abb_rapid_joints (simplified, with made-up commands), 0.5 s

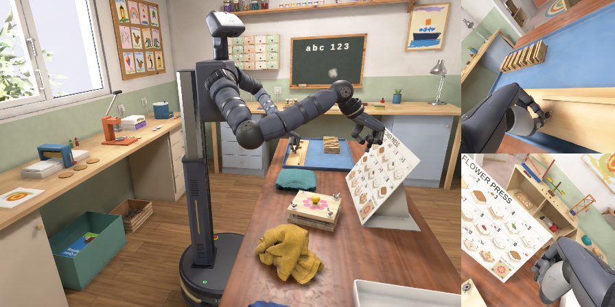R joints 37 59 -17 94 57 -78 12, 577 -444 295, 0 -1 -100, 100 0 0, 0, tips 21 44 80, 17 48 125, 6 43 74, -10 40 66, -22 39 60. L joints 52 62 -99 114 11 -66 108, 433 308 33, 0 0 -100, -91 -42 0, 0, tips 15 -40 124, 17 -53 125, 6 -44 66, -10 -40 59, -21 -39 53. Torso joints 794. Base. Camera 215 -1397 629, -10 94 -34, 100 9 -5
T_ROB_R: MoveAbsJ [37.1,59.0,-16.5,93.8,56.9,-78.2,11.9], v10, fine, tool0;
T_ROB_R: g_MoveTo 0.0;
T_ROB_R: Set_thumb [20.8,44.2,80.5];
T_ROB_R: Set_index [17.2,48.0,124.6];
T_ROB_R: Set_middle [6.2,43.4,74.4];
T_ROB_R: Set_ring [-10.2,40.2,66.3];
T_ROB_R: Set_little [-21.9,39.0,59.8];
T_ROB_L: MoveAbsJ [52.0,62.4,-99.4,114.4,11.2,-65.9,107.5], v10, fine, tool0;
T_ROB_L: g_MoveTo 0.0;
T_ROB_L: Set_thumb [15.0,-40.0,123.9];
T_ROB_L: Set_index [17.0,-53.0,125.2];
T_ROB_L: Set_middle [6.4,-43.6,66.1];
T_ROB_L: Set_ring [-9.7,-40.2,58.7];
T_ROB_L: Set_little [-21.1,-39.4,53.3];
Set_torso [793.9];
Set_base [0.0,0.0,0.0];

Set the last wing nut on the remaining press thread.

T_ROB_R: Set_thumb [20.7,44.1,80.4];
T_ROB_R: Set_index [16.9,47.8,124.7];
T_ROB_R: Set_middle [6.1,43.8,74.0];
T_ROB_R: Set_ring [-10.4,39.6,67.0];
T_ROB_R: Set_little [-21.8,39.0,59.7];
T_ROB_L: MoveAbsJ [53.6,64.5,-98.2,118.0,13.5,-67.9,105.5], v50, fine, tool0;
T_ROB_L: g_MoveTo 0.3;
T_ROB_L: Set_thumb [16.2,-50.0,119.9];
T_ROB_L: Set_index [17.7,-43.0,121.2];
T_ROB_L: Set_middle [6.4,-44.6,63.1];
T_ROB_L: Set_ring [-9.8,-41.1,57.2];
T_ROB_L: Set_little [-21.2,-40.6,51.6];
